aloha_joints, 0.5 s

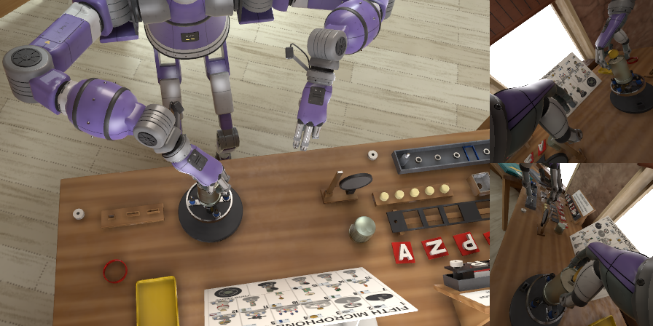R joints 134 34 -101 99 96 -49 10, 542 -9 202, 0 0 -100, 58 82 0, 51, tips 15 13 124, 24 78 125, 6 78 125, -10 40 66. L joints 109 81 -65 132 73 -60 35, 474 230 243, 20 -8 -98, -91 35 -21, 46, tips 15 -16 124, 24 -77 125, 6 -77 125, -10 -40 66. Torso joints 404. Base. Camera 988 -22 1147, -45 10 -89, 17 99 3
[1.896, 1.409, -1.138, 2.295, 1.270, -1.053, 0.612, 0.48, 0.015, -0.016, 0.124, 0.024, -0.077, 0.125, 0.006, -0.077, 0.125, -0.010, -0.040, 0.066, 2.333, 0.602, -1.768, 1.725, 1.672, -0.855, 0.179, 0.53, 0.015, 0.013, 0.124, 0.024, 0.078, 0.125, 0.006, 0.078, 0.125, -0.010, 0.040, 0.066, 0.404, 0.000, 0.000, 0.000]

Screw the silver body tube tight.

[1.893, 1.408, -1.140, 2.292, 1.269, -1.051, 0.610, 0.49, 0.015, -0.016, 0.124, 0.024, -0.078, 0.125, 0.006, -0.077, 0.125, -0.010, -0.040, 0.066, 2.395, 0.581, -1.862, 1.800, 1.476, -0.837, 0.579, 0.33, 0.018, 0.046, 0.116, 0.023, 0.062, 0.122, 0.006, 0.062, 0.120, -0.010, 0.040, 0.063, 0.404, 0.000, 0.000, 0.000]
